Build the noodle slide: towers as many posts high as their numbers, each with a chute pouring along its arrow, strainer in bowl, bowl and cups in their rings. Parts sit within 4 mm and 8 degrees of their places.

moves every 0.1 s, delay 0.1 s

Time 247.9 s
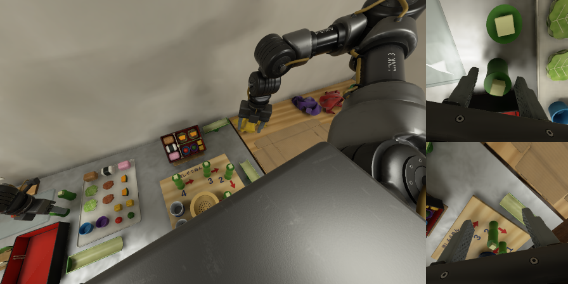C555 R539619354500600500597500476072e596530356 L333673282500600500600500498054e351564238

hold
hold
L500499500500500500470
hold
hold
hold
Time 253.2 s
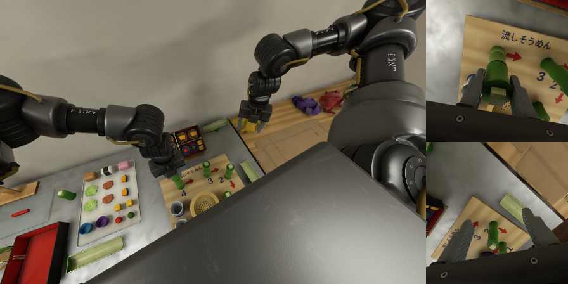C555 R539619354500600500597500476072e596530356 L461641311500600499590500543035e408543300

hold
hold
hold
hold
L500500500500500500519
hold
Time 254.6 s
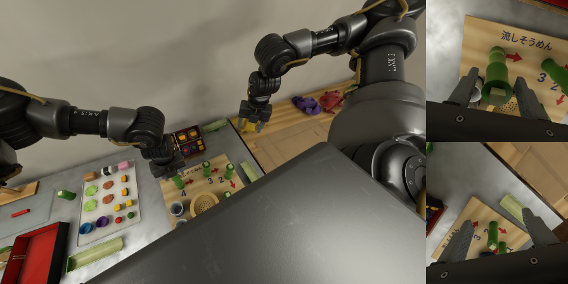C555 R539619354500600500597500476072e595530356 L461641311500600499590500543054e408543300

L491459499500497500500e490465491
L481458497500493500500
L464471496500490500500
L450491495500490500500
L442508495500490500500
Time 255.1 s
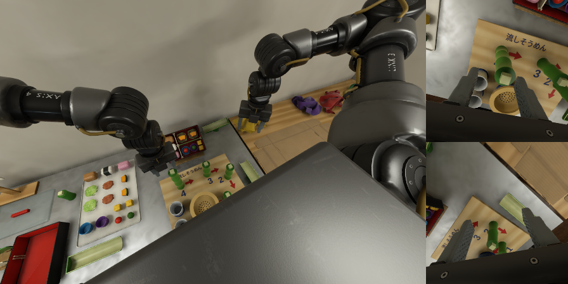C555 R539619354500600500597500476072e595530356 L451626310500600500586500551054e396531292

L441516495500490500500
L443519495500490500500
L445520494500490500500e463511472
L445519495500489500500e464511470
L444519495500489501500
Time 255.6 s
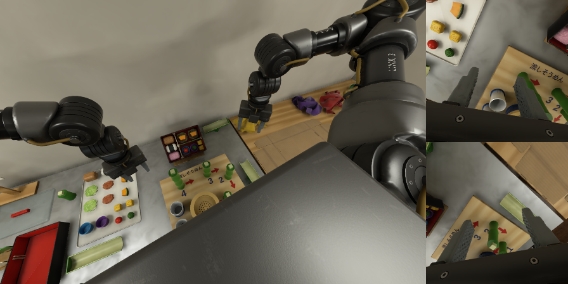C555 R539619354500600500597500476072e595530356 L421634308501600500575500566054e376537279

L445519495500490500500
L443519494500490500500
L444518495500490500500
L444517495500490501500
L444516495500490501500e482508474
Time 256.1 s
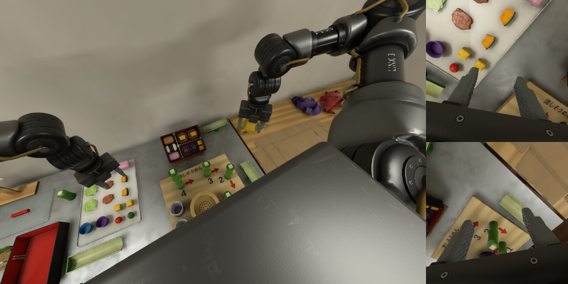C555 R539619354500600500597500476072e596530356 L395643305501600500563500578054e362544264

L444516494500490501500
L443515495500490500500
L443514495501490500500
L443513495501490500500
L443512494500490501500
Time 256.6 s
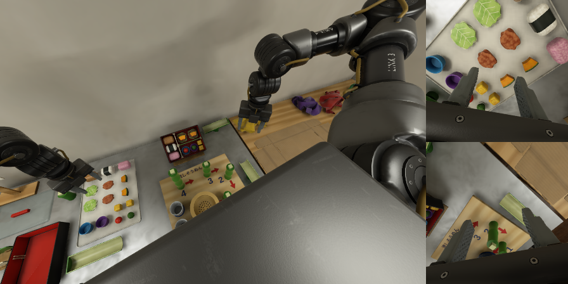C555 R539619354500600500597500476072e596530356 L370650303501600500550500587054e355548252

L443511495500490501500
L442510495500490501500e497508495
L443510495500490500500e500509499
L445508496501490500500e500513501
L454506496501492501500e500515502
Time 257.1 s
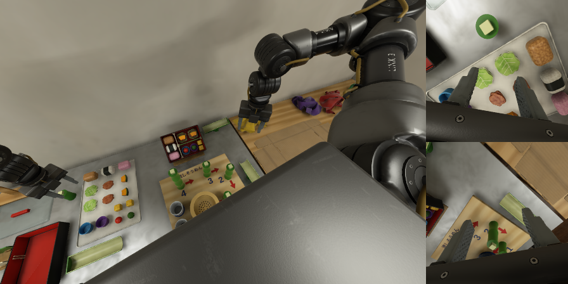C555 R539619354500600500597500476072e596530356 L342655301501600500535500594054e354553250

L466504496500494501500
L482503498
hold
hold
hold
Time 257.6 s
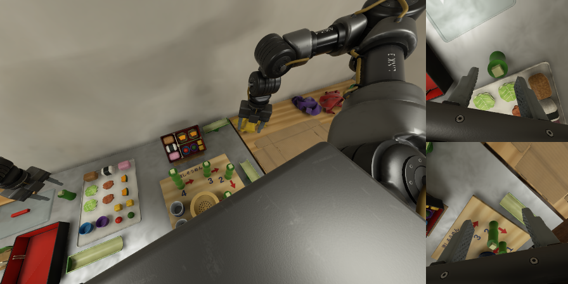C555 R539619354500600500597500476072e596530356 L330657300500600500528500596054e355557252

hold
L501512499
L501525500500499500500
L502536500
L501537501
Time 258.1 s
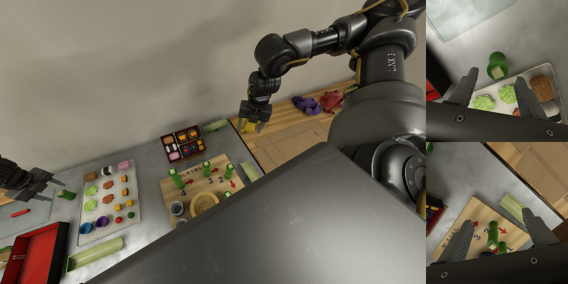C555 R539619354500600500597500476072e596530357 L331663300500600500528500596054e356562254

L501531500
L500523499
L500512500
hold
hold
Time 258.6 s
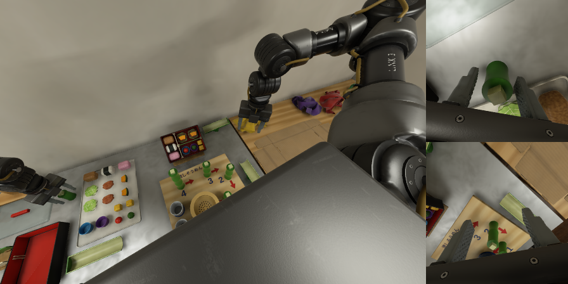C555 R539619354500600500597500476072e596530356 L331675300500600500528500596054e359570257

L500499500500500500470
hold
hold
L500500499
hold
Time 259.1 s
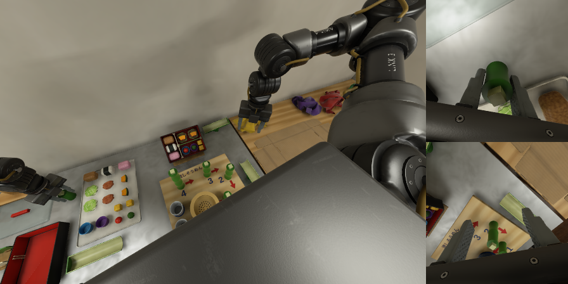C555 R539619354500600500597500476072e596530356 L331674300500600500528500596035e359570256

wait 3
L501487500
L503472500
L510456501
L520450500
L530449501
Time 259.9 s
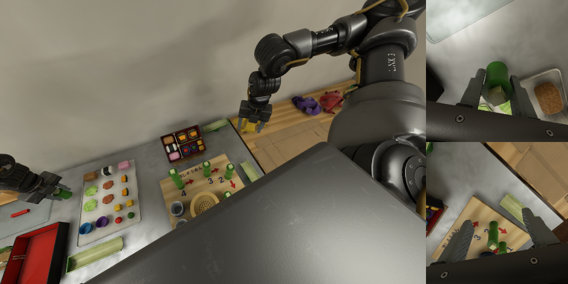C555 R539619354500600500597500476072e596530356 L335661300500600500528500596035e355559251

L538453501e491466485
L544459501e495470489
L548463502
L551467502
L553470502500499499500
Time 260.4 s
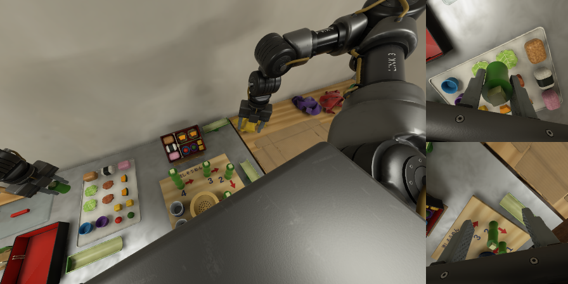C555 R539619354500600500597500476072e596530356 L353642300500600500528500596035e352545245

L555472502
L556474502e508478513
L557477502e512475520
L558479502e514477523
L559481502
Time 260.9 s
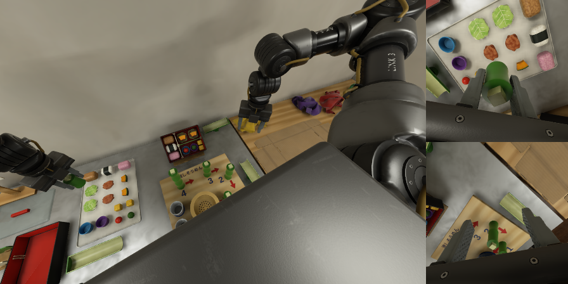C555 R539619354500600500597500476072e596530357 L379630301500600501527499596035e356536251

L559482502e520481529
L558484502499499500500e524477532
L558485502e528478534
L560486502e528485534
L560486502e530488534
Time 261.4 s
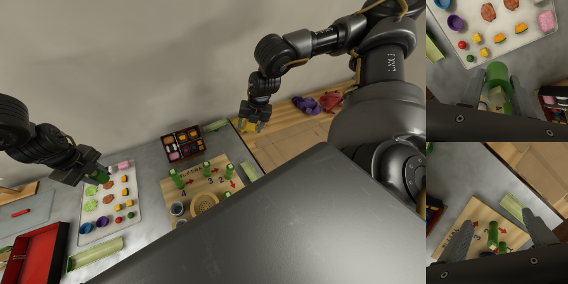C555 R539619354500600500597500476072e596530356 L407621302499600500526500597035e368526266

L560488502e534489535
L559490502e538490535
L560491502e541491535
L561492502e544492534
L561494502500499499500e547494532
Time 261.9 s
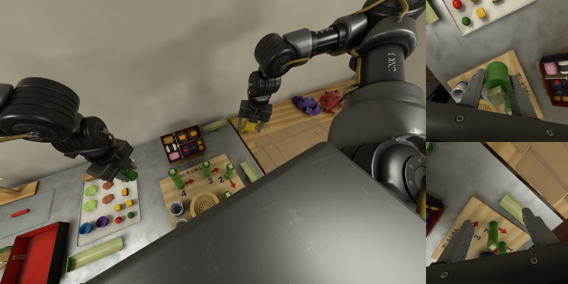C555 R539619354500600500597500476072e596530356 L438616303499600500526500597035e387522283

L558496502
L547497502
L534498501
L518499500
L506500499
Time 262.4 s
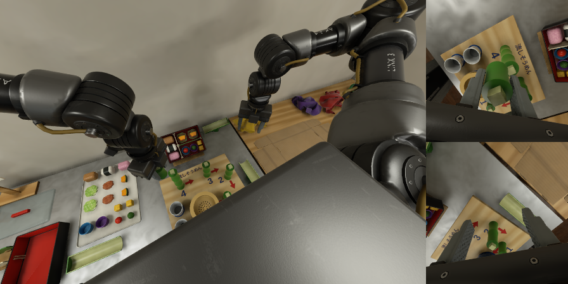C555 R539620354500600500597500476072e595531356 L458615304500600500525500597035e403521293

hold
L499500500
hold
L502502505
L503507513
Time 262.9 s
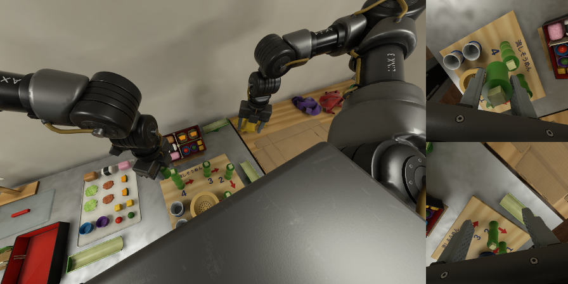C555 R539619354500600500597500476072e596531356 L459615304500600500525500597035e404521293

L504512518
L504516518
L503517513
L502517506
L500515501
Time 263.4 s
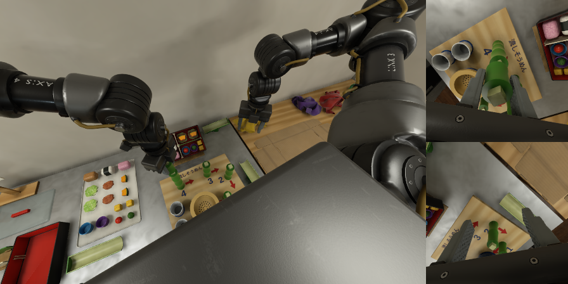C555 R539619353500600500597500476072e595531356 L461621311500600500525500597035e407528296

L500513499
L500511499
L500510500
L500508500
hold
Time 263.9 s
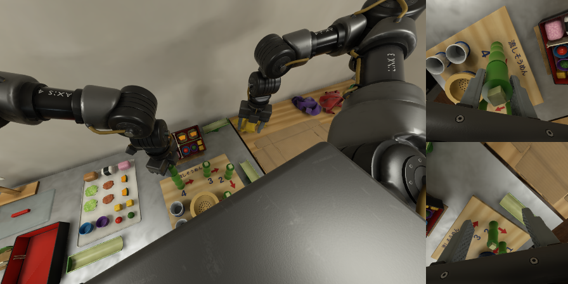C555 R539619354500600500597500476072e595531356 L461627311500600500525500597035e407532298

hold
hold
hold
L500500500500500500519
hold
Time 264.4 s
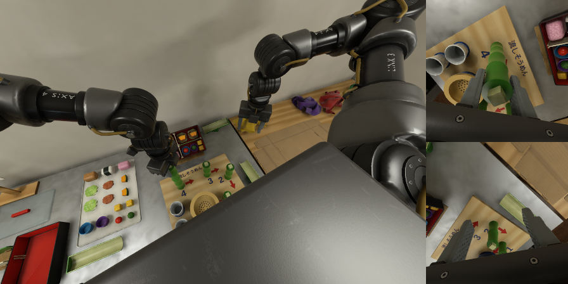C555 R539619354500600500597500476072e595531356 L461628311500600500525500597035e407532298

hold
hold
hold
hold
R496505509500504500500 L500487500
R492511519500509500500 L498473499e499477493
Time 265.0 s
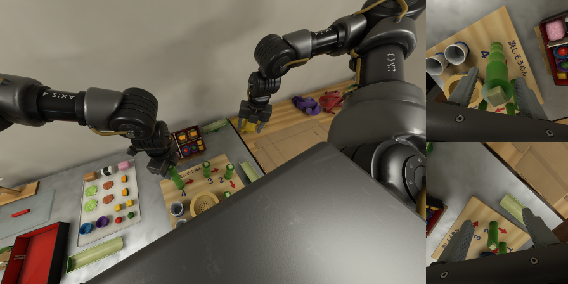C555 R539619354500600500597500476072e595531357 L461628311500600500525500597054e407532298

R488519530500514500500 L490461495e490466486
R485523536500517500500 L480459489
R483525540501519500500 L465471481
R482525541501520500500 L454488474
R482525541501520500500 L448501471
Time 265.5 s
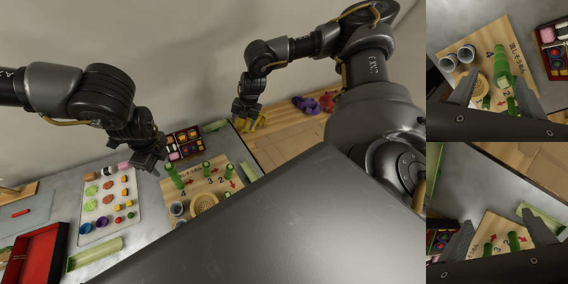C555 R532629369500600500588500452072e585537362 L451612306500600500525500597054e394519288

R482525541501520500500e474512510 L447506471
R483525542501520500500 L447508471
R484525542501520501500 L449508470e456505461
R484525541500519501500 L449507471
R484525541500519500500 L449507471
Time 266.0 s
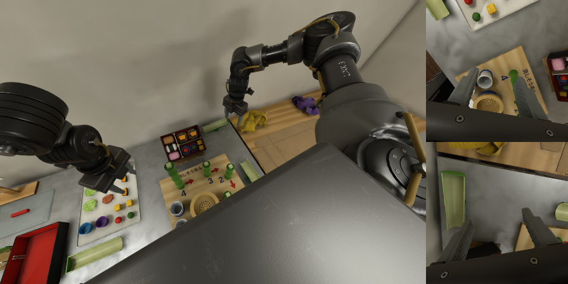C555 R525641389500600500567500426072e572544366 L427615292501600500525500597054e372522270

R483525541501520500500 L448507470
R483524539501519500500 L448506470e465507445
R486520532501515500500 L447506470e471499442
R490514523501511500500 L448504471e476498440
R495507512501506500500 L449502471
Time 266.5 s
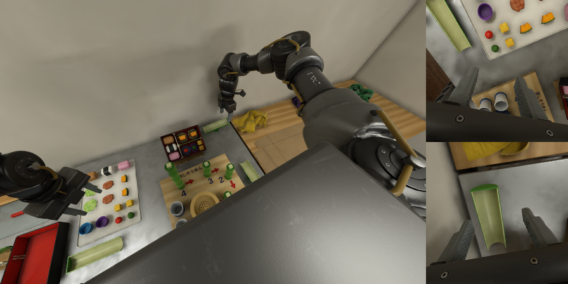C555 R518653407500600499543499410072e555555368 L402618278501600500525500597054e356524242

R499503505 L451501471
L460501477
L470501483
L484500492
hold
